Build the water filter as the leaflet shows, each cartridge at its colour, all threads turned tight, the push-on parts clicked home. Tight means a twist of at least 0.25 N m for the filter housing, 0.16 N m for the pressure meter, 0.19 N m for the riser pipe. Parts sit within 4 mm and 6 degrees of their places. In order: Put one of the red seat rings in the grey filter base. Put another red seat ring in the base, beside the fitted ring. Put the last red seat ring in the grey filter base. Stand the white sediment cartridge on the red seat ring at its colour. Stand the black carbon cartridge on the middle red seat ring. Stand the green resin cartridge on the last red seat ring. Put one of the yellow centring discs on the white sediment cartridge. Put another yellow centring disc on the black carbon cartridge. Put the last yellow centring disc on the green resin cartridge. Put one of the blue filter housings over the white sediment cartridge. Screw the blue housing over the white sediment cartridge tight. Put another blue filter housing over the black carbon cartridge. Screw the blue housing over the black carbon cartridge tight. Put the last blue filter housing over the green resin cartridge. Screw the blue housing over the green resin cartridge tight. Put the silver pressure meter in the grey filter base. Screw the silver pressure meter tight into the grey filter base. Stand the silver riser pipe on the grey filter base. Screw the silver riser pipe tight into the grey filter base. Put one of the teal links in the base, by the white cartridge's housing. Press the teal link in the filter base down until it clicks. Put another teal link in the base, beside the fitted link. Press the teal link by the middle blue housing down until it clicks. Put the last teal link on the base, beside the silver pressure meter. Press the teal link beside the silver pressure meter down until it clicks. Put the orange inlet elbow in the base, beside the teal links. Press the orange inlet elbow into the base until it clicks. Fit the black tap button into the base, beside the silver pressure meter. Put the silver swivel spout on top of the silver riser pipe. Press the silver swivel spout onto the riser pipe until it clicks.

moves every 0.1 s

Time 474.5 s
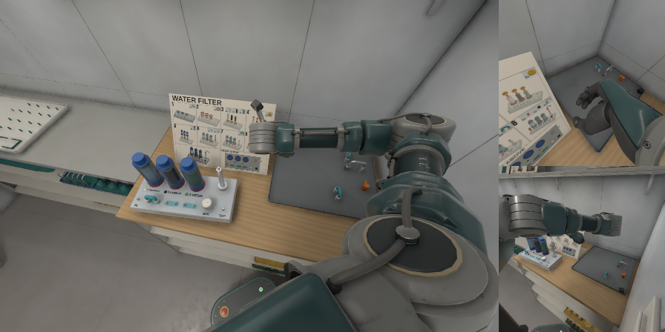C555 R519635363479590537594508533023t515528624i524565625m507566625r490540566l478539560e585575318 E473556

R556509514496524500500
R556510514495524500500
R556509514494523500500
R556509514494522499500
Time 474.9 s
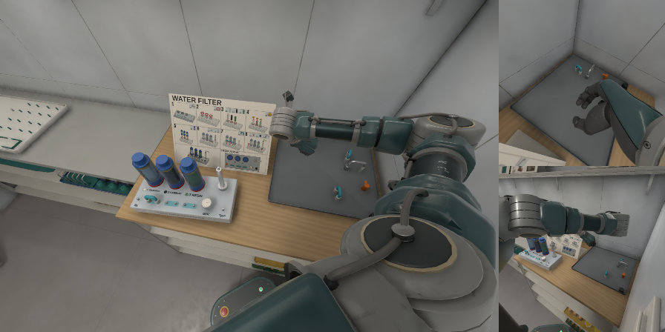C556 R545639370493593536599509495023t515528624i524565625m507566625r490540566l478539560e591571314 E473556

R556509514494520499500
R556510514494519499500
R556510514494518499500e502496499
R556511514494517499500e498498503
